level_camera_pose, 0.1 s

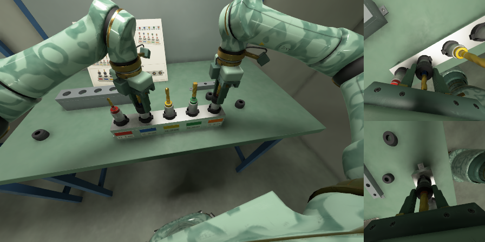R 128 277 335, 0 100 0, 8 0 -100, 40. L -133 281 291, 0 100 0, 84 0 -54, 40. Base. Camera 419, 0 78 63, 100 0 0
R532569334500600500508500400040 L467570323500600500584500446040 B500500500

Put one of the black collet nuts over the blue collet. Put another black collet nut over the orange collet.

R532570334500600500470500405000 L467571323500600500558500418030
